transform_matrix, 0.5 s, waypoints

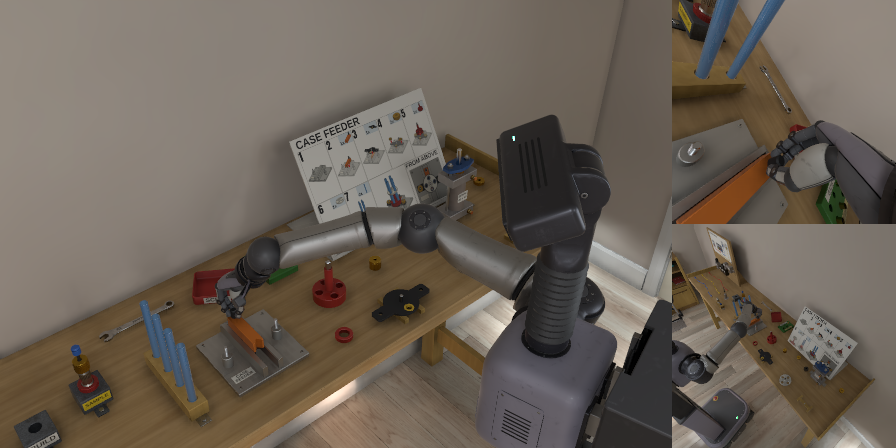R 673 30 73, -3 2 -100, 100 2 -3, 6, tips 13 29 104, 20 48 105, 5 47 105, -8 36 47. Base. Camera -138 742 1079, 48 -64 -60, -81 -59 -3
matrix: -0.017 0.999 -0.033 0.673 1.000 0.017 0.025 0.030 0.025 -0.033 -0.999 0.073; gripper: 0.006; thumb: 0.013 0.029 0.104; index: 0.020 0.048 0.105; middle: 0.005 0.047 0.105; ring: -0.008 0.036 0.047
base: 0.000 0.000 0.000

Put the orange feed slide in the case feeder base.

matrix: -0.017 0.999 -0.034 0.673 1.000 0.018 0.024 0.030 0.025 -0.034 -0.999 0.060; gripper: 0.000; thumb: 0.014 0.041 0.100; index: 0.019 0.042 0.103; middle: 0.005 0.041 0.102
